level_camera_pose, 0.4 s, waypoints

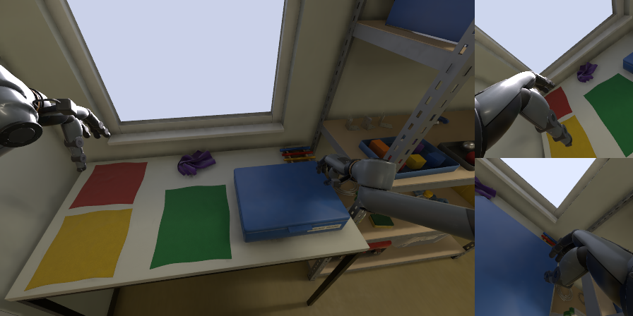R 310 532 493, -3 97 23, -14 -23 96, 30, tips 17 24 123, 26 70 124, 6 70 124, -15 70 121. L -339 298 365, 0 100 0, 14 0 -99, 96, tips 17 13 122, 29 -106 123, 6 -107 125, -18 -107 121. Base. Head -8 42. Camera 1495, 0 67 74, 100 0 0
R577633373497597523486477596030t500500500i500500500m500500500r500500500 L415574341500600500514500401096t500500500i500500500m500500500r500500500 B500500500 E500500

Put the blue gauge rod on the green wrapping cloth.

R582634381498599515486485598030 L415575341
